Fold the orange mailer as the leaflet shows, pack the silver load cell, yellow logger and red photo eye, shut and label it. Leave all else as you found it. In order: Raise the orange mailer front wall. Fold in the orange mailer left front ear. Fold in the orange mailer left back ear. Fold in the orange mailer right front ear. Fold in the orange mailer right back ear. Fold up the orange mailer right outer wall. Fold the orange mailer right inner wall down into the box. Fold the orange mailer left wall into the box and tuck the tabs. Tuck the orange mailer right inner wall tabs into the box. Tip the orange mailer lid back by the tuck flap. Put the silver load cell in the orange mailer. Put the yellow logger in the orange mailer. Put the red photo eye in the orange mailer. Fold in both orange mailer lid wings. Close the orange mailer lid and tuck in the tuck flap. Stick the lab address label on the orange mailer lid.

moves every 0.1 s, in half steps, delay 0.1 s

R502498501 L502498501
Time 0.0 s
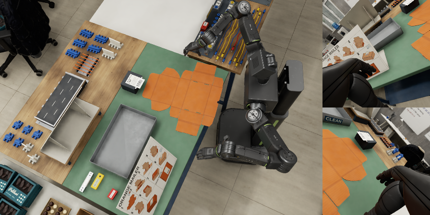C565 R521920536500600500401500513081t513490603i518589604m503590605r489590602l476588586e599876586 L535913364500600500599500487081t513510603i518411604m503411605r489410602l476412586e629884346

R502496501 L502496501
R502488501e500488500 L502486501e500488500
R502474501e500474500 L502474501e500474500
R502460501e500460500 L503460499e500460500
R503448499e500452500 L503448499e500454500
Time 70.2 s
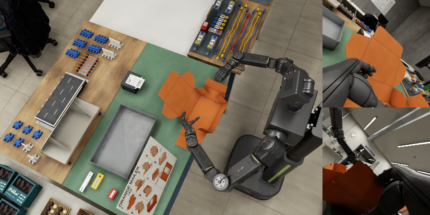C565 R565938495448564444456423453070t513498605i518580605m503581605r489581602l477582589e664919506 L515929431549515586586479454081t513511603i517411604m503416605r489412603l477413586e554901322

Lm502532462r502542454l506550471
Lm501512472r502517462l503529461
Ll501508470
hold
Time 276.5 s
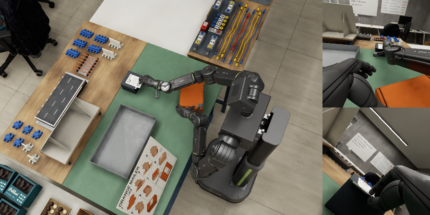C565 R433943498436571531436429531004t513528605i518544606m504546605r490543603l476544592e546904486 L507927446508569572599501488081t513510603i518411604m503411605r489410602l476412586e526936346

Rt500508498i500495498m500501499r500495499l500496500
Rt501513496i500494498m500501499
R501500498t501516495i499493497m500499499r500497500
hold
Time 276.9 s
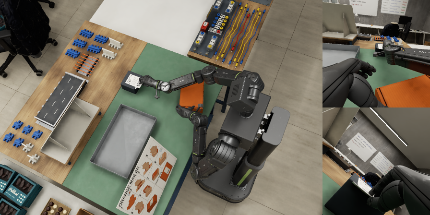C565 R433943498436571531436429530002t513528605i518542605m504545604r489541603l476541592e546904486 L507927446508569572599501488081t513510603i518411604m503411605r489410602l476412586e526936346

Rt501514496r501496498
Rt501513496
hold
hold
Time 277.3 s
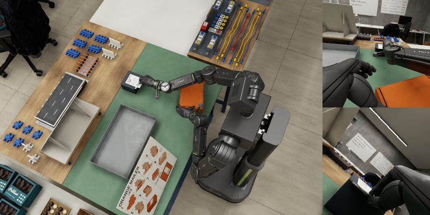C565 R433943498436570531437429530000t513530604i517541605m504543604r489541603l476540592e546904486 L507927446508569572599501488081t513510603i518411604m503411605r489410602l476412586e526936346

hold
R500492500 Lt500491501i500508501m500505500r500504500l501503502
R497480501t501511496i500494498 Lt500490501r500505500
R497462501e498480517 Li500507501m500505500r500505500l500503502
R500442500t501509497m500501500e501472528 Lt500494500i500505500m500505500r500505500l500503502
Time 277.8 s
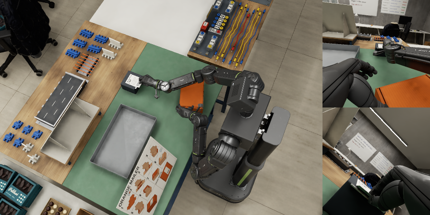C565 R432941499436571531436429530000t513531604i518541605m504543604r489540602l476540592e546904487 L507927446508569572599501488073t513502604i518419605m503415605r489415602l477415587e526936346

R512412495e513464546 Lt500494500i500505500m500505500r500505500l500504502
R527390488t501507498r500500501e528460561 Lt500493500i500504500m500505500r500505500
R559394484499496502500t501506498m500498499r500501501e552464576 Lt500493500i500505500m500505500r500505500l500503501
R588414482499492502500e574472582 Lt500493500i500505500m500505500r500505500l500503501
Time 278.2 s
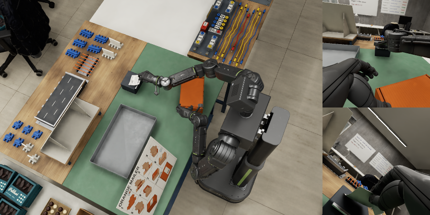C565 R434926498436570531437429531000t512533604i518541605m504545605r490538602l476540592e549898494 L507927446508569572599501488060t513495604i518424605m503421605r489421602l477419589e526936345

R615446481496486503500i499495498r500499500e597484581 Lt500494500i500505500m500505500r500505500
R630472480496484503500e611494572 L502498501t500495500i500505500m500505500r500505500l500505502
R637492479498482504500e618496563 L501500510t500496500i500505500m500505500r500505500l500510502
R640500479498482504500e619494554 L503500520t500497500i500505500m500505500r500505500
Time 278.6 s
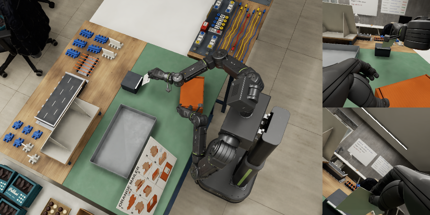C565 R454917494433570525435429527000t512533604i518540605m503545604r490537602l476540592e564895508 L507927446509569572599501488046t513488604i518431605m504427605r490427602l477423591e526936346

R640502479498482504500e621488546 L502500526t500497500i500505500m500505500r500505500
R639502480496482503500e623482538 L503500527t500497500i500505500m500505500r500505500l500504500
R639500480496482503500e625474530 L502500529t500497500i500505500m500505500r500505500l500504500
R638500478498482504500e627468522 L503502527500502500500t500497500i500505500m500505500r500505500l500504500
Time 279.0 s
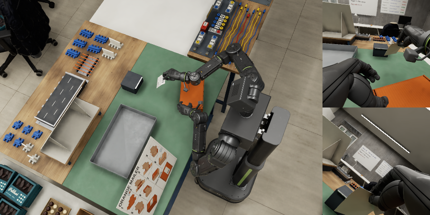C565 R478917491429569517434428521000t512532604i518540605m503545604r490537602l476540592e585893517 L507927451508569572599501488037t513484604i518437605m504433605r490433602l477432592e525936350

R638500478498482504500t502506499i499496499e625458514 L503500527t500497500i500505500m500505500r500505500l500504500
R638500478498482504500e621446507 L502500526t500497500i500505500m500505500r500505500l500504500
R638502478496482503500 L501500528t500497500i500505500m500505500r500505500l500504500
R631502478496482503500 L502500526498500499500t500497500i500505500m500505500r500505500l500504500
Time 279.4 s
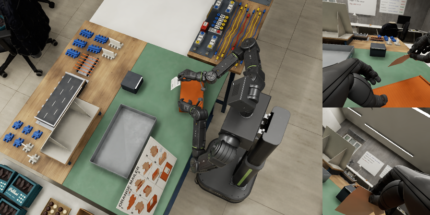C565 R502917487427567509434426515000t512533604i518541605m503545604r490537602l476540592e607886520 L508928456509569571599501487027t513481604i518443605m504439605r490439602l477437592e525936355

R591500484 L502500517t500496500i500505500m500505500r500505500l500504500
R547500489 Lt500496500i500506500m500505500r500505500l500505500
Lt500496500i500506500m500505500r500505500l500505500
Rt503505498m500497498 Lt500496500i500506500m500505500r500505500l500505500
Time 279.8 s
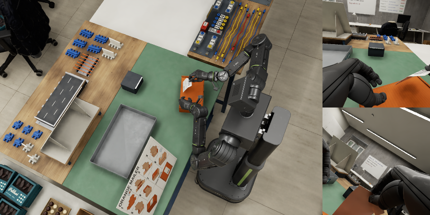C565 R517917485426567503434426512000t512533604i517542605m503545604r490537602l476540592e622876519 L508928459509570571599500487017t513477604i518450606m504446605r490445602l477443592e525936359

Lt500496500i500506500m500505500r500505500l500505500
Lt500496500i500506500m500505500r500505500l500505500
Lt500496500m500505500r500505500l500505500
Lt499496500m500505500r500505500l500505500
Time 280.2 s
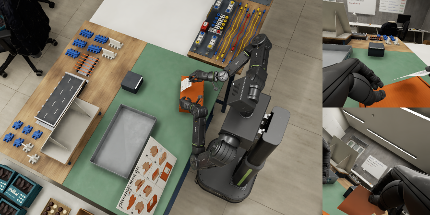C565 R517917485426567503434426512000t513533604i517541605m503544603r490537602l476540592e622876519 L508928459509570571599500487006t513472604i518456606m504452605r490452602l477449592e525936359

R499500497 L501498498t499495500m500505500r500505500l500506500
R500516496500502500500 L501502514t500495500m500504500r500504500
R506534494499504502500 L506504535t500495500
R522548494497506501500 L509508550t500498500i500501500m500501500
